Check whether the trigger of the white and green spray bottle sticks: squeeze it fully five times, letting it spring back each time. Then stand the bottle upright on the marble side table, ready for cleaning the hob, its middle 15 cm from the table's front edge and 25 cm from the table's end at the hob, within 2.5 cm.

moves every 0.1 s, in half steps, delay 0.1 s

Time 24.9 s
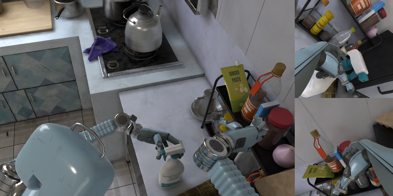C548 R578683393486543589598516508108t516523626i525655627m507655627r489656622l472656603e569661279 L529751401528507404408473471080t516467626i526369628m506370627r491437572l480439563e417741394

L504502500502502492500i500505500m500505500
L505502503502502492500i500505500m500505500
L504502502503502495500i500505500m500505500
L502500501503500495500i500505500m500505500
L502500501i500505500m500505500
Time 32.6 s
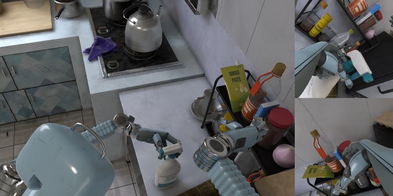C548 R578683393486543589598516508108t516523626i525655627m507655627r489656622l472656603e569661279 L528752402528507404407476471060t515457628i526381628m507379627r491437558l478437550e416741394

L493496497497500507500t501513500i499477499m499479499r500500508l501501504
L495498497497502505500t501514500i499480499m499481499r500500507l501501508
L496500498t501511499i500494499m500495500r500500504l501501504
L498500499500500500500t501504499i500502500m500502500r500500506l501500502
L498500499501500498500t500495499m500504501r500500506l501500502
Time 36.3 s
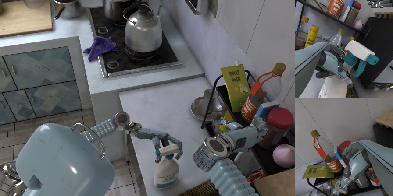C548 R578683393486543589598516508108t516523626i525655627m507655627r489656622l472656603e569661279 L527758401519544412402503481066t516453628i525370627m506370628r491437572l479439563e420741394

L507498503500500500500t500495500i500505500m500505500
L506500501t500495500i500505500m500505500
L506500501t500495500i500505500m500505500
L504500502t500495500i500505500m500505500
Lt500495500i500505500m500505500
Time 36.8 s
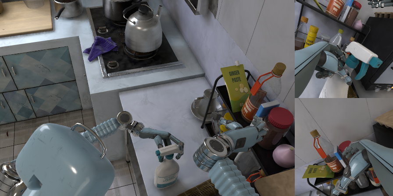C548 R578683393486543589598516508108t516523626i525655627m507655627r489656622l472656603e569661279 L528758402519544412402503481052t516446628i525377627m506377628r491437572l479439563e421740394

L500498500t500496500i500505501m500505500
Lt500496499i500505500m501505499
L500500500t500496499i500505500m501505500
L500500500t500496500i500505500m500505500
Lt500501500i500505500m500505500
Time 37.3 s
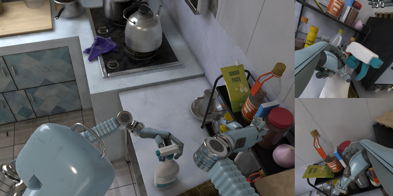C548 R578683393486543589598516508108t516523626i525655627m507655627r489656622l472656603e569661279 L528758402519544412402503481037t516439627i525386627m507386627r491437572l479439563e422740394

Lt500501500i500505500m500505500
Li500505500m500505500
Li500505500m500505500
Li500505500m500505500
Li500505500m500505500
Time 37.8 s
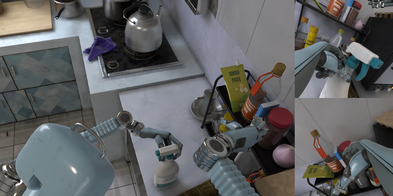C548 R578683393486543589598516508108t516523626i525655627m507655627r489656622l472656603e569661279 L528758402519544412402503481031t516441627i525393628m507393627r491437572l479439563e422740394

Li500505500m500501500
Li501500500
Lt500493500i500502499m500503499r500500498l501500499
Lt500487499i499506498m499507498r500500496l501500497
Lt501482498i498509497m499511496l501500496
Lr499500496l501500496
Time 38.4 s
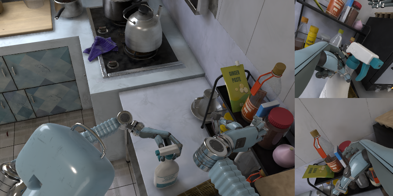C548 R578683393486543589598516508108t516523626i525655627m507655627r489656622l472656603e569661279 L529758402519544412402504481028t516439627i526396627m507394628r491437570l480439561e422740394

Lr499500496l501500497
Li499509498r499500496l500500497
Lr500500496l500500497
hold
Lr500500496l500500497
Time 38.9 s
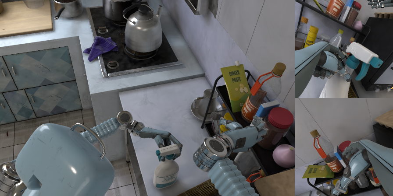C548 R578683393486543589598516508108t516523626i525655627m507655627r489656622l472656603e569661279 L528757402519544412402504481026t516438628i526396627m507394628r491438564l479439555e422740394

hold
L500500500r499499497l500499497
L499488506
L498474514500498500500
L493462532500490500500r500498499
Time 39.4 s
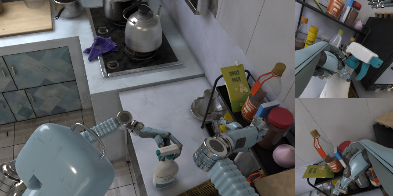C548 R578683393486543589598516508108t516523626i525655627m507655627r489656622l472656603e569661279 L528757403519544412402503481026t515438628i525396628m507394627r490438559l478438552e421739395

L488462552500480500500
L483472567499474497500e470490512
L479486576498470499500r499498499l501500499
L480492579500466500500
L481494577500466500500
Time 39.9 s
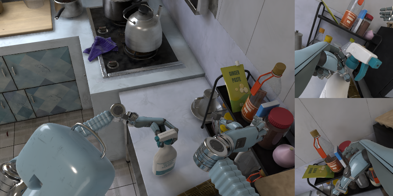C548 R578683393486543589598516508108t516523626i525655627m507655627r489656622l472656603e569661279 L526751418535544417407503462026t515438628i525396628m507394627r490436558l478438551e415738397

L481494577500466500500
L481496577500466500500
L479496576500466500500
L480496575500466500500
L481494575500466500500
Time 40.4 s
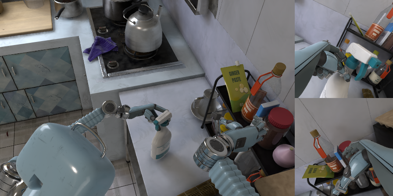C548 R578683393486543589598516508108t516523626i525655627m507655627r489656622l472656603e569661279 L521751443562544435427503432026t515438628i525396628m507394627r490435558l478438551e409738398

L483494576500466500500
L483494576500466500500e493486510
L481496575500464500500e496482513
L481494575500464500500t504485498i498510497e501482512
L483494576500466500500e510484511
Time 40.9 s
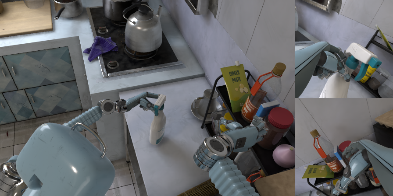C548 R578683393486543589598516508108t516523626i525655627m507655627r489656622l472656603e569661279 L517751465580544459453503412026t515438628i525396628m507394627r490435558l478438551e408734400

L484494574501466498500
L486494575503466499500
L486494575502468501500
L486500571500470500500
L490506553500478500500
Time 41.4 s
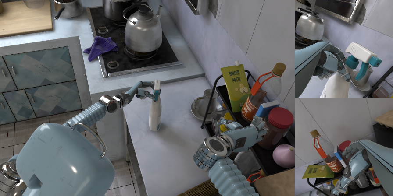C548 R578683393486543589598516508108t516523626i525655627m507655627r489656622l472656603e569661279 L513751487589544485481504402026t516438628i524396628m507395627r490435558l478438551e417733401

L493510532500488500500
L497506516
hold
hold
hold
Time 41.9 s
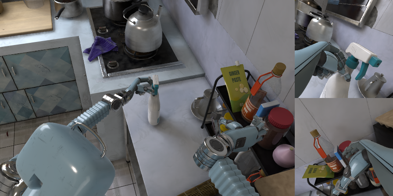C548 R578683393486543589598516508108t516523626i525655627m507655627r489656622l472656603e569661279 L512754494589544492489504401026t516438628i524396628m507395627r490435558l478438551e421732401

hold
hold
hold
L499492497
hold
hold
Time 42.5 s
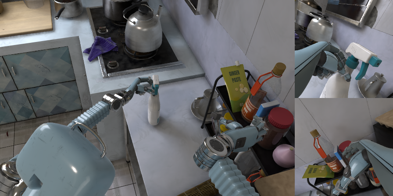C548 R578683393486543589598516508108t516523626i525655627m507655627r489656622l472656603e569661279 L512754494589544492489504401026t516438628i524396628m507395627r490435558l478438551e421732401

hold
L498504499
L498512499501500498500
L498514499503500499500
L496510500
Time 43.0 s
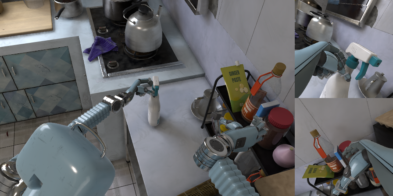C548 R578683393486543589598516508108t516523626i525655627m507655627r489656622l472656603e569661279 L512757494590544492489505401026t516438628i524396628m507395627r490435558l478438551e421731401

L496504500
hold
L497502501m499510498
hold
L500506500t501488498i500508497m499507498
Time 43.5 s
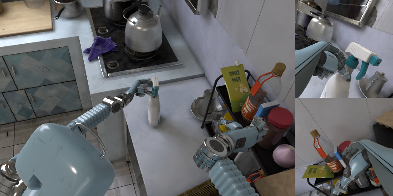C548 R578683393486543589598516508108t516523626i525655627m507655627r489656622l472656603e569661279 L512757494590544493489505401026t516438628i524396628m507395627r490435558l478438551e421731402

Lt500496499i500503499m500502499
L498508499t500501499i500499500m500499500l500500501
Lt500502499i499496500m500496500l500500501
L497506501502500501500t500504499i499494500m500494500l501500500
L497506501t499510500i500483500m500484500r501503504l502502504
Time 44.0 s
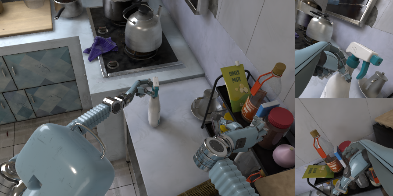C548 R578683393486543589598516508108t516523626i525655627m507655627r489656622l472656603e569661279 L512758494590544493489506401032t518440627i524392628m507392627r490435558l478437552e421731402

L495506502i501486500r500501504l501500504
L486504502t498509500r500501509l501501507
L472502502r500500506l501500504
L457500501t498501500r500500503
L448496502t499495500r500500503l501500502
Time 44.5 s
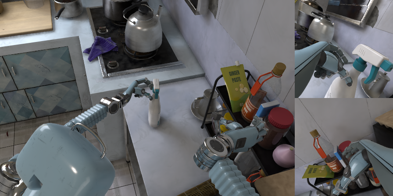C548 R578683393486543589598516508108t516523626i525655627m507655627r489656622l472656603e569661279 L506758495589544493489506401055t516450628i525378628m507378627r491437567l479439559e416732402

L444486495t500494500
L443474490500500500500r500500503l501500502
L440466487t501497500r500500503l501500502
L443462484
L458470486
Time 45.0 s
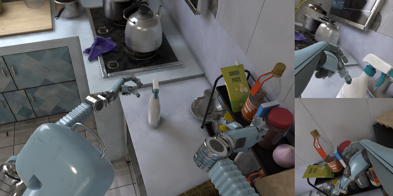C548 R578683393486543589598516508108t516523626i525655627m507655627r489656622l472656603e569661279 L490752493589544494490506401049t516444628i525378628m507378627r491437571l479439562e400736398

L473480491l501500501
L487490494
R500500500
hold
hold
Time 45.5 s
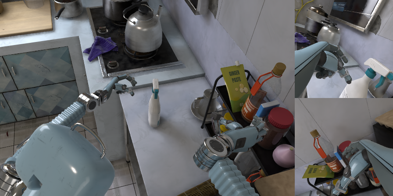C548 R578683393486543589598516508108t516523626i525655627m507655627r489656622l472656603e569661279 L487749491589544493490506401049t516444628i525378628m507378627r491437571l480439563e396736397

hold
hold
L499500502
hold
L500500500
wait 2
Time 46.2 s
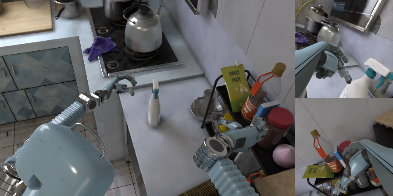C548 R578683393486543589598516508108t516523626i525655627m507655627r489656622l472656603e569661279 L487749491589544493490506401049t516444628i525378628m507378627r491437571l480439563e396736397

hold
hold
hold
hold
hold
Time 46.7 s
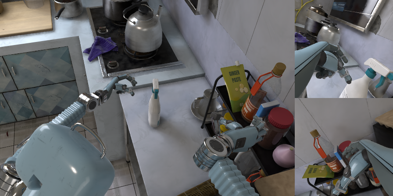C548 R578683393486543589598516508108t516523626i525655627m507655627r489656622l472656603e569661279 L487749491589544493490506401049t516444628i525378628m507378627r491437571l480439563e396736397

done
